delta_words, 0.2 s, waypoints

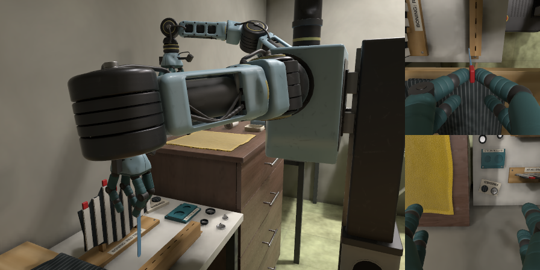R -115 55 1124, 0 100 0, -46 0 -89, 112, tips 19 -66 131, 19 66 131, -19 66 131, -19 -66 131. L -162 288 610, -1 100 0, 89 1 -46, 3, tips 19 9 132, 19 -10 131, -19 -23 131, -19 23 131. Base. Camera 449, 0 21 98, 100 2 0

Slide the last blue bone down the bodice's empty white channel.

R right 0 tipaway 0 L left 28 up 61 away 23 tipaway 0 close 3t500497499i500504498m500500500r500501500 B500500500
